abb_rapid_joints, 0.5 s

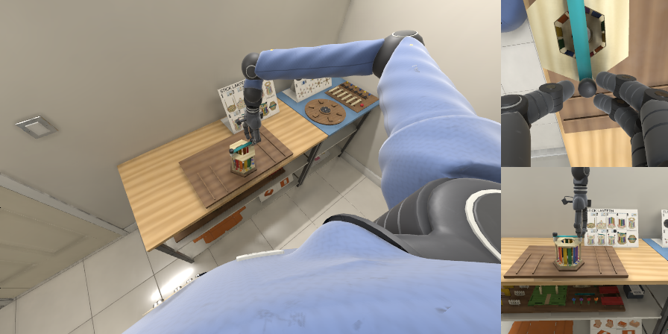R joints 86 45 -99 105 -80 -6 146, 729 -259 213, 0 0 -100, 100 7 0, 25, tips 0 -24 176, 15 23 178, -15 23 178. Torso joints 862. Base. Head -20 55. Camera 126 -32 886, 53 -19 -82, -34 -94 0
MoveAbsJ [86.3,44.9,-98.8,104.9,-79.6,-5.9,145.7], vmax, fine, tool0;
g_MoveTo 24.8;
Set_thumb [0.0,-24.2,176.0];
Set_index [15.2,23.3,177.9];
Set_middle [-15.2,23.0,177.9];
Set_torso [862.0];
Set_base [0.0,0.0,0.0];
Set_head [-19.9,55.1];

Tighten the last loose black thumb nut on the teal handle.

MoveAbsJ [89.1,44.7,-102.9,105.1,-77.0,-4.7,94.4], vmax, fine, tool0;
g_MoveTo 25.2;
Set_thumb [0.0,-24.3,175.9];
Set_index [15.2,23.9,177.8];
Set_middle [-15.2,23.2,177.9];
Set_head [-19.7,55.1];
